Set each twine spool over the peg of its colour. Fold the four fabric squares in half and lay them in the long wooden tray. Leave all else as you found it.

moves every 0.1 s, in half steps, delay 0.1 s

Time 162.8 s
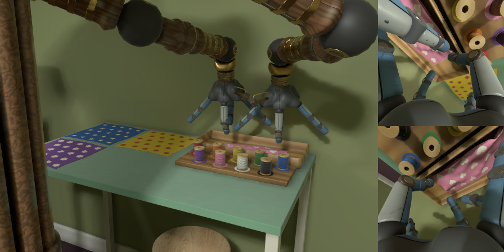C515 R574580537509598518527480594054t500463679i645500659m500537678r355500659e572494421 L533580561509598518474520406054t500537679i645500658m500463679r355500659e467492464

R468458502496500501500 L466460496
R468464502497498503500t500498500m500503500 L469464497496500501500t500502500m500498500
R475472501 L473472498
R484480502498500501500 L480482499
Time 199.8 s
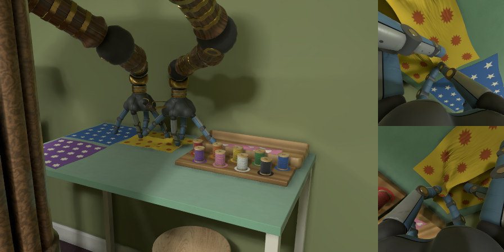C515 R487603581499600499532501595005t500492679i646500658m500517679r357500661e515498486 L447603604500600500469501405000t500500679i621500675m500480679r379500675e445506501

Rt500506501m500495500
Rm500494499
Rm500492499
R499508498t500506497m500493496
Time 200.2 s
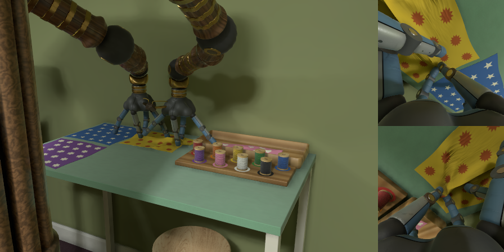C515 R487603581499600499532501595000t500495681i646500658m500515681r357500661e515498486 L447603603500600501469501405000t500500679i621500675m500481679r379500675e445506502

Rt500510495i495500504m500489494r501500500
Ri493500506m500489493r504500504
Ri492500506r506500505
Ri492500506r505500504
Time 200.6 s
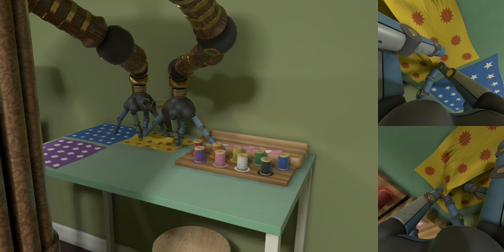C515 R487603581499600499532501595000t500495681i641500662m500514681r361500664e515498486 L447603603500600500469501405000t500500679i621500675m500481679r379500675e445506502

Ri492500506m500488494r505500503 L500496500t500499499i504500498m500506497r496500498
Ri492500505r504500503 L501490504t500507502i514500491m500508498r486500492
Ri492500505 L503490507t500514500i520500487m500502500r480500487
Ri492500505r505500503 L506492510t500515498i519500487m500494501r482500487
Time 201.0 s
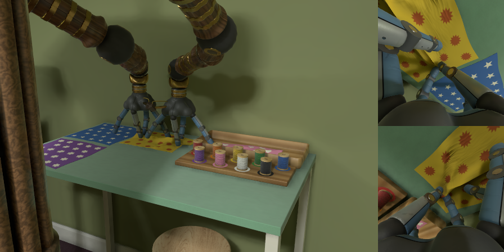C515 R487603581499600499532501595000t500495681i633500668m500514681r367500668e515498486 L447602604500600500469501405000t500502680i625500673m500483678r375500672e445506502

Ri492500505r502500501 L506496509t500523499i513500490m500486501r486500489
Lt500521500i507500494m500484501
Rr503500501 L499498498t500516500m500487500
Li504500496m500493500r499500499
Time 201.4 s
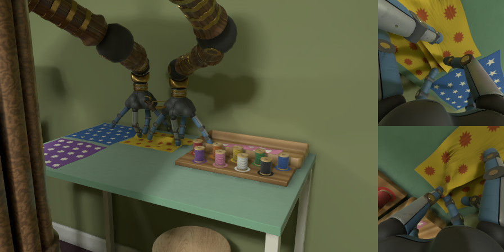C515 R487603581499600499532501595000t500495681i623500674m500514681r369500669e515498486 L448601606500600500469500405037t500529679i643500660m500472679r354500658e444505504

Rr505500503
Ri499500500r506500503
Li504500496
Li505500496
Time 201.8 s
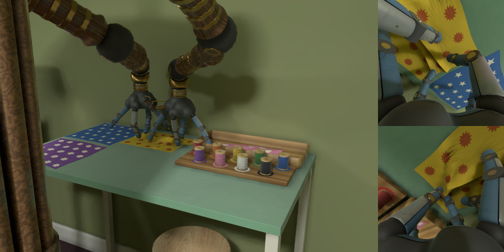C515 R487603581499600499532501595000t500495681i622500675m500514681r375500672e515498486 L448601606500600500469501405046t500533679i643500660m500467679r354500658e444505504

L499500498
Li503500497
L500500500
L500500500
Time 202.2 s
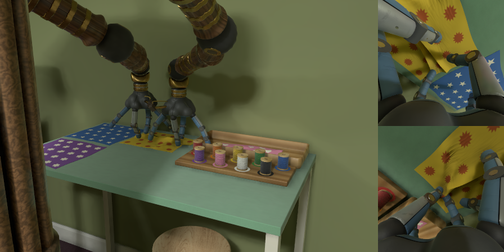C515 R487603581499600499532501595000t500495681i621500674m500514681r378500674e515498486 L448601606500600500469501405046t500533679i646500657m500467679r354500657e444505504

hold
hold
L499502498
L499506498
L497510499
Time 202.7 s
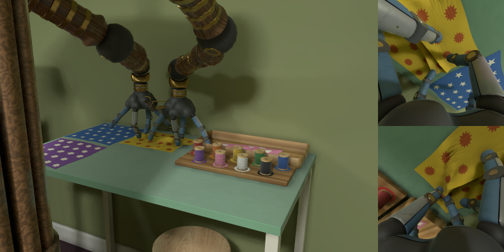C515 R487603581499600499532501595000t500495681i621500674m500514681r378500674e515498486 L448602606500600500469501405046t500533679i646500657m500467679r354500657e444505504

L497510499
hold
L499504498
Lt500497499i498500502m499503499r502500501
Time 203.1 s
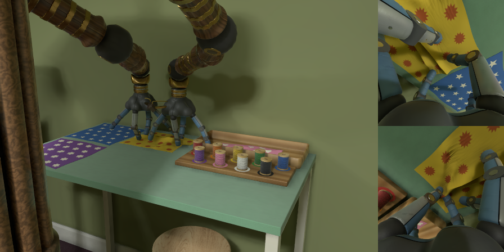C515 R487603581499600499532501595000t500495681i621500674m500514681r378500674e515498486 L448603606500600501469501405046t500533679i646500657m501467678r354500657e443506504

Lt500495498i493500506m499507498r507500506
Lr508500506
Li492500506m500505498r508500506
L497504499t500499500i492500506m500502499r508500506
Lt500504502i506500495m500495502r493500495
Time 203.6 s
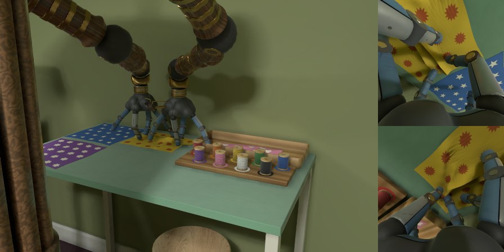C515 R487603581499600499532501595000t500495681i621500674m500514681r378500674e515498486 L448604606500600501469501405037t500529677i640500663m500472677r362500663e443506504

Lm500494503r492500494
Lt500505502m500493503r491500492
L499504498t500506503r496500496
Lt500506503m500492504
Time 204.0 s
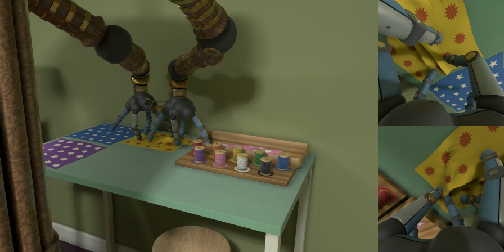C515 R487603581499600499532501595000t500495681i621500674m500514681r378500674e515498486 L448604606500600501469501405039t500529677i644500659m500471677r357500660e443506504

Lt500507503i501500499m500491504
hold
Lt500501502m500497503
Lt500497501m500501502
L499508498m500502501
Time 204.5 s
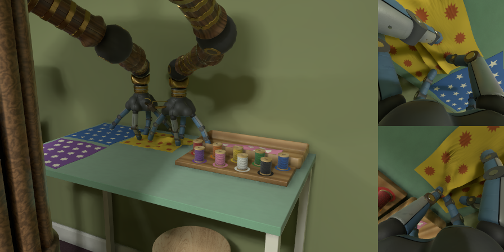C515 R487603581499600499532501595000t500495681i621500674m500514681r378500674e515498486 L448603606500600501469501405040t500530679i646500657m500471678r354500657e443506504

Lt500495500m500504501
Lt500494499m500504500
Lm500499500
Lt500494500m500499500
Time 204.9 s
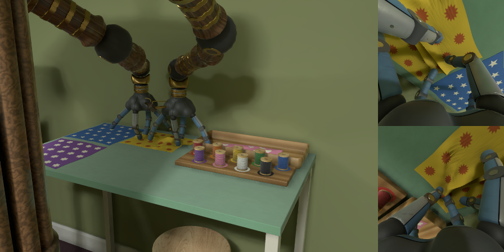C515 R487603581499600499532501595000t500495681i621500674m500514681r378500674e515498486 L448603606500600501469501405033t500526679i646500657m500473679r354500657e443506505

L496508495
L497506497t500496500m500499501
Lt500494499
Lt500494499
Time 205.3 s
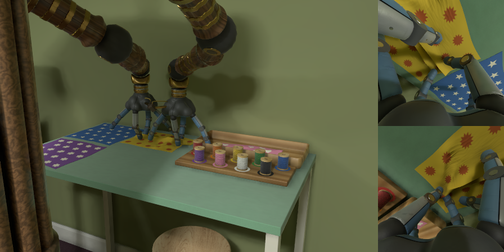C515 R487603581499600499532501595000t500495681i621500674m500514681r378500674e515498486 L448603606500600500469501405031t500522679i646500657m500471679r354500657e443506504

Lt500495500
Lt500495500
Lt500495500
Lt500494499
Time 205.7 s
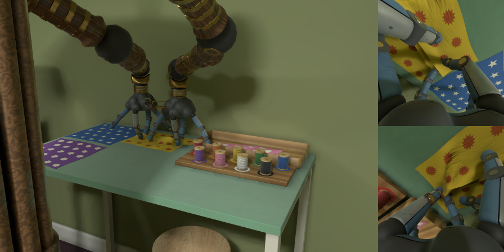C515 R487603581499600499532501595000t500495681i621500674m500514681r378500674e515498486 L448603606500600501469501405025t500516679i646500657m500471679r354500657e443506504

L497506499t500494499
Lt500495500
Lt500496500
L499506496t500495500
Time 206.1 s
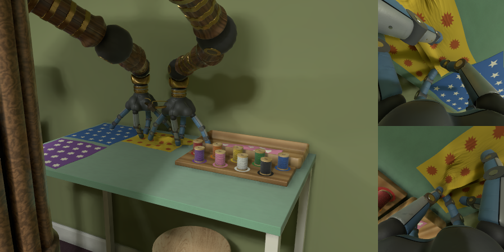C515 R487603581499600499532501595000t500495681i621500674m500514681r378500674e515498486 L448603606500600501469501405018t500510679i646500657m500472679r354500657e443506504

Lt500495500
Lt500494500
Lt500494500m500501499
Lt500495496i497500503m500507497r502500502
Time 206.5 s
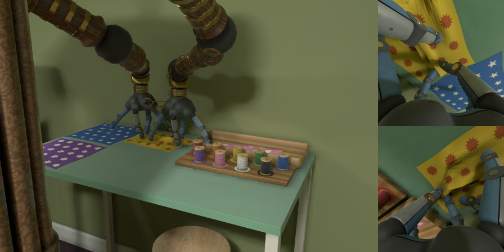C515 R487603581499600499532501595000t500495681i621500674m500514681r378500674e515498486 L448603606500600501469501405015t500506680i646500657m500471679r354500657e443506504

L498508501t500494495i493500506m500510496r505500505
Lr508500506
L498500501i492500506r508500506
Li492500506r508500506
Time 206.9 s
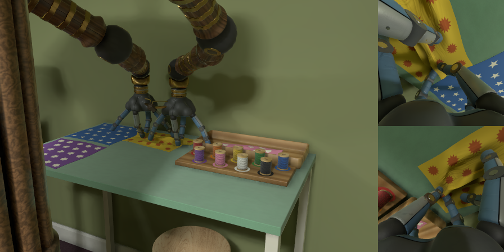C515 R487603581499600499532501595000t500495681i621500674m500514681r378500674e515498486 L448604606500600500469500405001t500500676i639500663m500479676r362500664e443506504

Li492500506m500502500r508500505
Li492500505r508500505
Li492500505r508500505
L499498498i493500504r506500504
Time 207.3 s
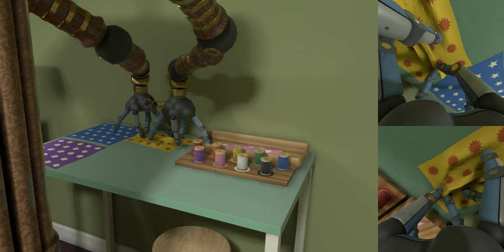C515 R487603581499600499532501595000t500495681i621500674m500514681r378500674e515498486 L448604606500600500469501405001t500500676i630500669m500479676r370500669e443506504

R501504497 L499496498i493500504r505500503
R501502497 L499492498t500499500i494500503r506500503
R501498497 L499490498r505500503
R501492497502498499500 L499488498
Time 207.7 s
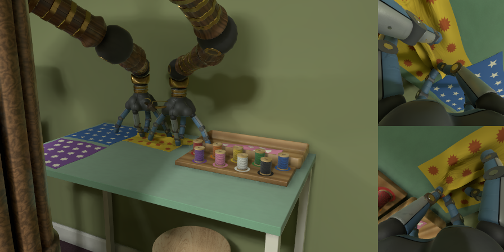C515 R487603581499600499532501595000t500495681i621500674m500514681r378500674e515498486 L448603606500600501469501405001t500500676i623500674m500480676r376500673e443506504

R501488497 L499486496m500502499
R500484496502500499500 L498482494498498501500
R499484496502500499500 L499482496
R499482496 L499482496
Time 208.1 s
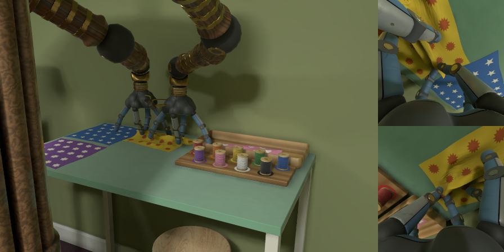C515 R488600581500600500531500595000t500495681i621500674m500514681r378500674e517497485 L448600606500600500470500405001t500500676i622500674m500480676r379500674e444505503

R501480497502498499500 L498480494502500499500
R501474497504498499500 L498474494504500499500
R500472496504500499500 L498470494504498499500
R499468496503500497500 L498468494504498499500
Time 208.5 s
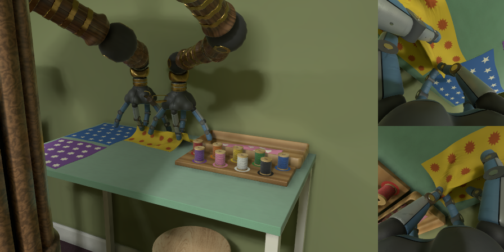C515 R488595581501600503530497595000t500495681i621500674m500514681r378500674e522496484 L448594605501600502470502405001t500500676i622500674m500480676r379500674e447504500

R499466498505498496500 L498468494506500498500e512490491
R499464498506498498500 L496466495506500498500e513488490
R500466496506500498500e517482500 L497466493506498498500
R500468496506500498500 L497468493507498495500
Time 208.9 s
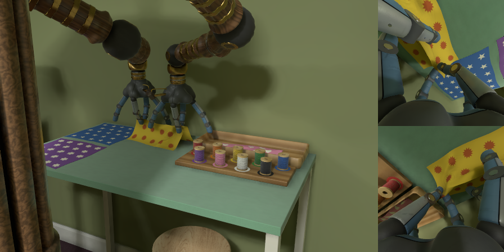C515 R488588581503600506529493595000t500495681i621500674m500514681r378500674e526494483 L447588604503600506471506405001t500500676i622500674m500480676r379500674e450503497

R501468497507498497500 L497468493507500495500
R501468497509500494500 L497468493507500497500
R500468496510500494500 L500470494511500496500
R502466493512498493500 L499468492514500492500
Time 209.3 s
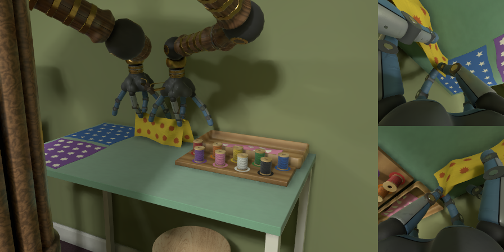C515 R488582581506599512529486595000t500495681i621500674m500514681r378500674e531490481 L448581603506599512471513405001t500500676i622500674m500480676r379500674e453502492

R506466493514500492500 L500466489514498492500
R504466494516500491500 L503466490516498491500
R504468494516500491500e525488486 L502470493518500491500e511502468
R504472494516500491500e521488487 L502474493516500491500
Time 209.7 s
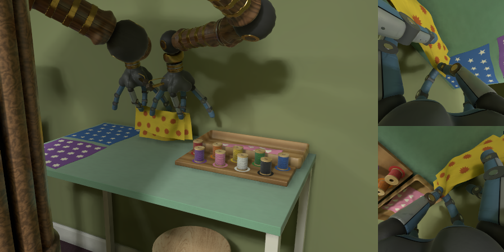C515 R490574580512596524527474593000t500495681i621500674m500514681r378500674e537488477 L448574602512596524473526407001t500500676i622500674m500480676r379500674e456503483

R502478495514498492500 L502478493513500495500
R500484496510498494500 L500484494509500496500
R501488497507500497500 L499490496507500495500
L499494498
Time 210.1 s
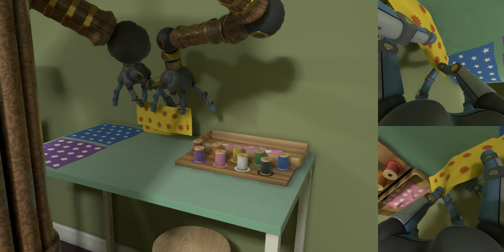C515 R491570579517593533525464590000t500495681i621500674m500514681r378500674e542486475 L449569601516593532475536410001t500500676i622500674m500480676r379500674e458504476

hold
hold
hold
hold
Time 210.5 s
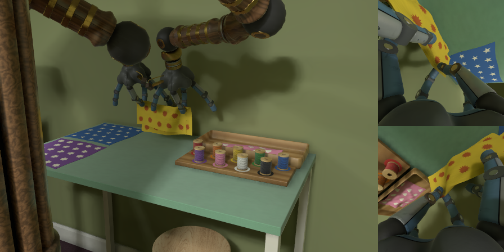C515 R491569580517593534525463589000t500495681i621500674m500514681r378500674e542487474 L449569601517593533475537410001t500500676i622500674m500480676r379500674e458504475

hold
hold
hold
hold
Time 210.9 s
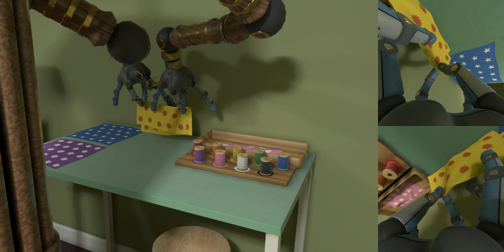C515 R491569579517593534525463589000t500495681i621500674m500514681r378500674e542487474 L449569601517593533475537410001t500500676i622500674m500480676r379500674e458504475

hold
hold
hold
hold
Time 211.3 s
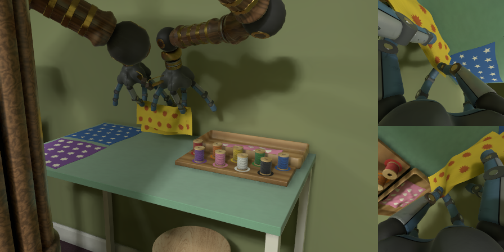C515 R491569579517593534525463589000t500495681i621500674m500514681r378500674e542487474 L449569601517593533475537410001t500500676i622500674m500480676r379500674e458504475

hold
R502492495 L502494495
R509486490 L509488490
R517478484 L517482483500498500500
R525472481499500498500 L523478478
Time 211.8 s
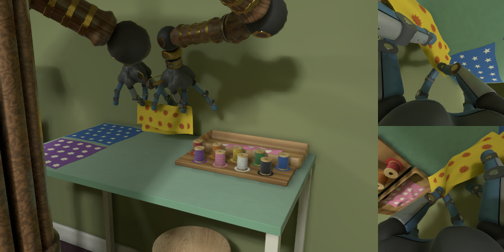C515 R492568579517593534525463589000t500495681i621500674m500514681r378500674e544486473 L450568600517593533475537410001t500500676i622500674m500480676r379500674e459504474

R532468477e528480483 L531476475
R537470474e532480477 L534478471
R536478473e530488473 L538482470500498500500
R536484473498498501500 L538486472
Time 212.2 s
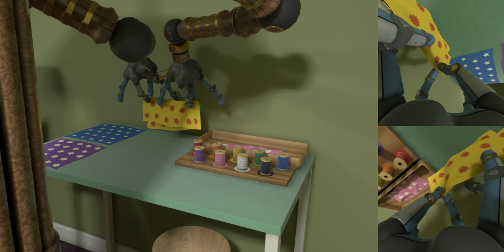C515 R500562574517592534524463589000t500495681i621500674m500514681r378500674e550482468 L457563595517593533476537410001t500500676i622500674m500480676r379500674e461501468

R541492473 L540492471e509490475
R545496472 L544498470e509490473
R549500467499500498500 L551500467e508492471
R555500465 L555500465e507494469
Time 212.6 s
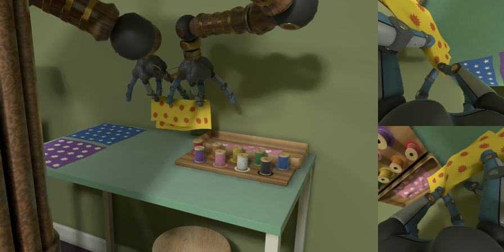C515 R509560568517593533524463590000t500495681i621500674m500514681r378500674e558481460 L467562589516593534477537410001t500500676i622500674m500480676r379500674e464499461

R561498463 L560500461e506494467
R564498462 L564498460e505492468
R568498460 L568498460e504492473
R567500458 L568500460e504492473
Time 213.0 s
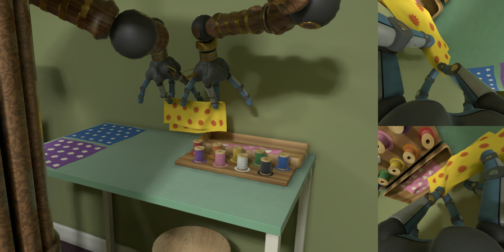C515 R523560560517593534523463590000t500495681i621500674m500514681r378500674e565480449 L481562581516593534477537410001t500500676i622500674m500480676r379500674e465498452

R569500457 L569502457e504490473
R570498459 L567500458e505488474
R568498460 L565500459501500497500
R564500462e521494449 L562502462
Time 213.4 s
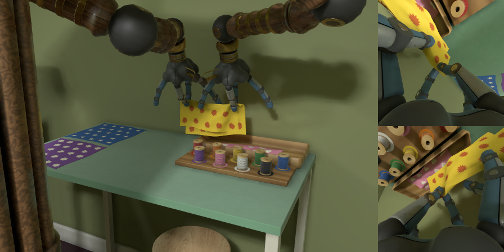C515 R539560551517593534523463590000t500495681i621500674m500514681r378500674e573479435 L497563572516593533477537410001t500500676i622500674m500480676r379500674e466496445

R559500464e518492452 L561502463
R554500468e515494455 L553500466
R548500470e512494461 L548500468
R543500472 L541502473
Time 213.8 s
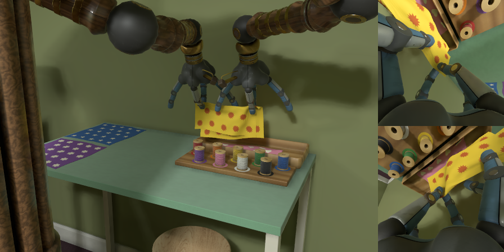C515 R553561543517593534523463590000t500495681i621500674m500514681r378500674e577478423 L511563564517593534477537410001t500500676i622500674m500480676r379500674e466495440

R536500477 L536502477
R532502479 L534504478499500498500
R532506479499498498500 L532508477
R532510479 L530510477
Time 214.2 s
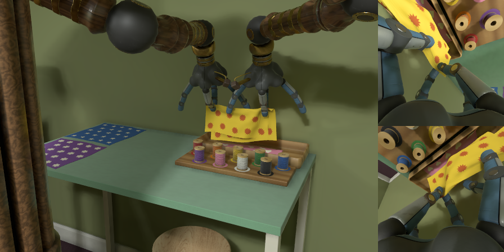C515 R563562538517593533523463590000t500495681i621500674m500514681r378500674e579477416 L520564558517593534477537410001t500500676i622500674m500480676r379500674e466494438

R530512477500500500500 L530510477e503494503
R528512478 L528512478
R525512481e502500484 L527512481
R524512484 L521512483500498500500
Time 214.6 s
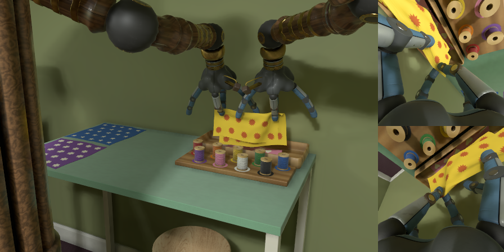C515 R570565533517593533523463590000t500495681i621500674m500514681r378500674e579478410 L527567554517593534477537410001t500500676i622500674m500480676r379500674e467494437

R518510486 L516510487
R515508488 L515508488
R510506492 L510506492
R504502494 L504502494
